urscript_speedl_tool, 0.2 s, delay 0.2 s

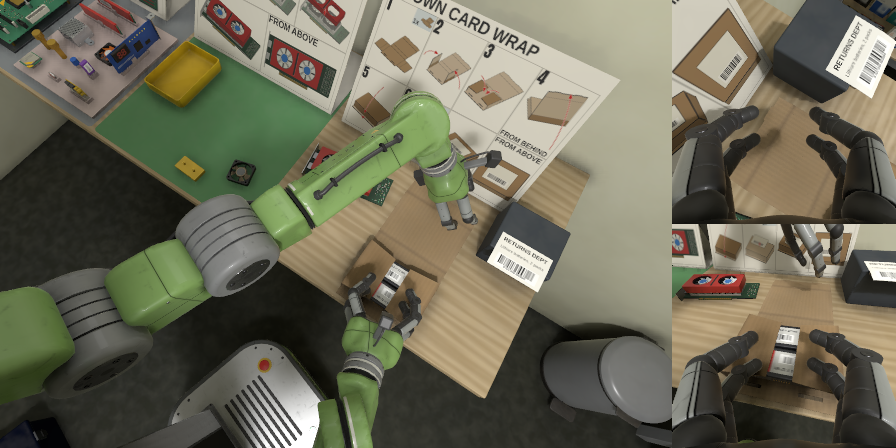R 105 662 112, 33 51 79, 92 0 -38, 56, tips 18 -36 147, 18 36 146, -18 36 146, -18 -35 146. L 255 644 282, 52 85 -12, -8 -9 -99, 55, tips 18 35 146, 18 -36 146, -18 -36 147, -18 36 147. Base. Camera 717, 2 94 35, 100 -2 0

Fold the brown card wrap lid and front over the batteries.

speedl(in_tool([0.000, 0.000, 0.002, 0.00, 0.00, 0.00]), a=5) # right
rq_move(142) # right
set_thumb([0.000, 0.000, 0.000]) # right
set_index([0.000, 0.000, 0.000]) # right
set_middle([0.000, 0.000, 0.000]) # right
set_ring([0.000, 0.000, 0.000]) # right
speedl(in_tool([-0.029, -0.027, 0.067, -0.02, -0.04, -0.01]), a=5) # left
rq_move(143) # left
set_thumb([0.000, 0.000, 0.000]) # left
set_index([0.000, 0.000, 0.000]) # left
set_middle([0.000, 0.000, 0.000]) # left
set_ring([0.000, 0.000, 0.000]) # left
set_base([0.000, 0.000, 0.00])
